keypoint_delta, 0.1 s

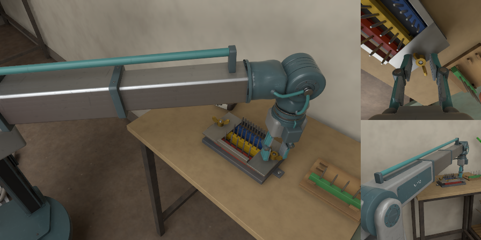R 220 547 429, 0 100 0, 100 0 10, 33. Base. Camera 609, -2 71 71, 100 2 0

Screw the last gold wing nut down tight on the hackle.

R500491499500500499500500501 B500500500
